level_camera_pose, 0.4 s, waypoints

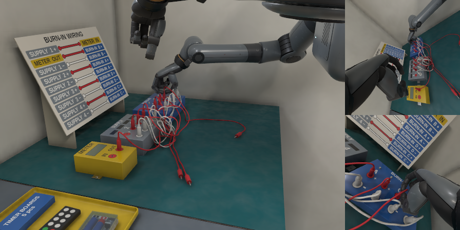R -34 351 1175, -5 100 0, -97 -5 22, 0, tips 17 37 104, 25 56 106, 6 44 70, -13 40 62. L -56 119 696, -16 99 6, 21 9 -97, 7, tips 17 -30 108, 25 -63 109, 6 -44 75, -13 -40 66. Base. Camera 424, 0 35 94, 100 0 0
R492588544495600500403495522000t500500500i500500500m500500500r500500500 L486530424484599506521509403007t500500500i500500500m500500500r500500500 B500500500

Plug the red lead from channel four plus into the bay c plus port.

R492585545496600500403496523014t500488505i501512504m500500505r500500505 L486530424483598505521509403007
